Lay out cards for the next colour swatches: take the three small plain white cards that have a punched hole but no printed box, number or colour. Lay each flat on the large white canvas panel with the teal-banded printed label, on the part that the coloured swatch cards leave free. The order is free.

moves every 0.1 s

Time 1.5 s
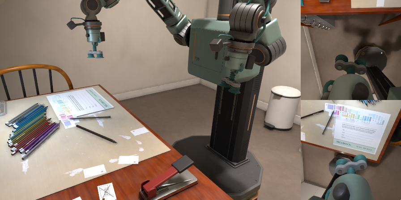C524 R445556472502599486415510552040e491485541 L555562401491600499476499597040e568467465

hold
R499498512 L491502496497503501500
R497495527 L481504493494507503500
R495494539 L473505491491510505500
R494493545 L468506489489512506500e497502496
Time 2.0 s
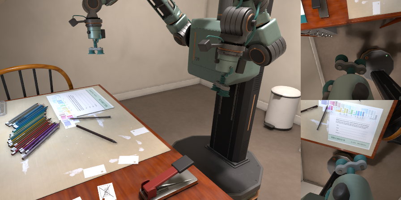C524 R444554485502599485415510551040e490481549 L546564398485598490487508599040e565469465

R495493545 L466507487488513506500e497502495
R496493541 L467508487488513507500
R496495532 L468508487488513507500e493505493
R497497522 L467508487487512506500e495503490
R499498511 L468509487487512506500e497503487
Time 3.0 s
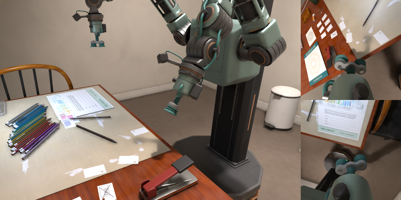C524 R442551503502599486415509552040e492476565 L511574383454580461526554580040e557475453

L472510488486511503500e490512484
L474510487486512503500
L475510487486512501500
L477509489487511500500
L482507491490508499500
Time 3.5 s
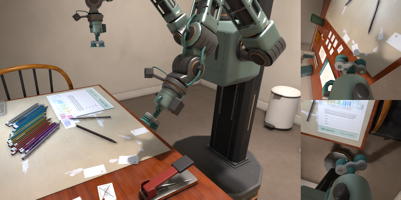C524 R442551503502599486415509552040e492476565 L497579376443569454540571558040e549483447

L488505494493506498500
L493503497496504499500
L497501498
L499500499500501500500
hold
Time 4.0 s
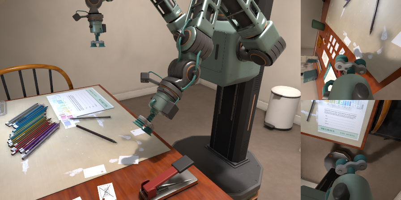C524 R442551503502599486415509552040e492476565 L494580375442567454544573552040e546486445

L501500500
hold
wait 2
L499501500503500496500
L498502499506500492500
L496504498508500490500
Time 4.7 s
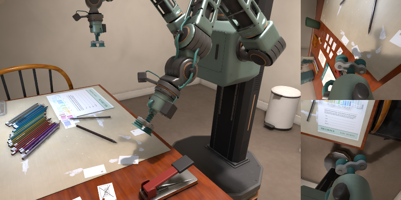C524 R442551503502599486415509552040e492476565 L494581375448574458550566556040e547486444

L496506499510500488500
L496507499512500486500
L496508498512500486500
L496509498511500487500
L496510499511500487500
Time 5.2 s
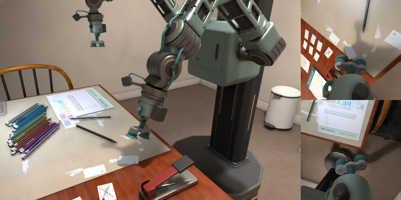C524 R442551503502599486415509552040e492476565 L491586374469592476563539567040e546490437

L496510499511500486500
L497511499511500486500
L497513499511500486500
L497515499511500487500
L499519498509499489500
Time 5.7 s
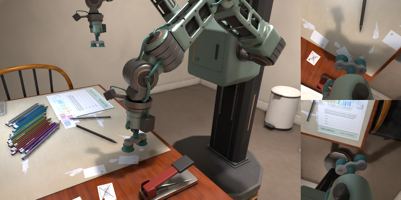C524 R442551503502599486415509552040e492476565 L489593373495600496569507572040e543502426

L499521498507500492500
L499519500504500496500
L500516500501500499460
L500511500
L500508501
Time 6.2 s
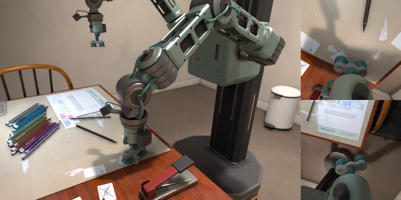C524 R442551503502599486415509552040e492476565 L489601373501600500569499572000e541511420

hold
hold
hold
hold
hold
